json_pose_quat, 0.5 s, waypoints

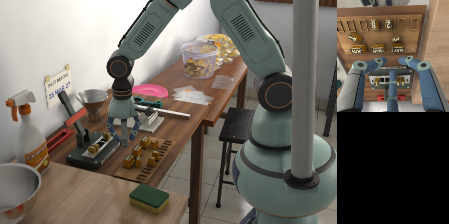R 424 48 89, 0 1 -100, 69 72 0, 32, tips 0 -24 146, 21 12 146, -21 12 147. Base. Camera 105 1131 764, 15 -88 -46, -99 -17 0
{"arm": {"position": [0.424, 0.048, 0.089], "rotation": [0.003, -0.372, -0.928, -0.004], "gripper": 0.032, "thumb": [0.000, -0.024, 0.146], "index": [0.021, 0.012, 0.146], "middle": [-0.021, 0.012, 0.147]}, "base": [0.000, 0.000, 0.000]}

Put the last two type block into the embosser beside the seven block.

{"arm": {"position": [0.343, 0.059, 0.073], "rotation": [0.033, -0.568, -0.822, 0.016], "thumb": [0.000, -0.023, 0.147], "index": [0.020, 0.012, 0.146], "middle": [-0.021, 0.012, 0.146]}}
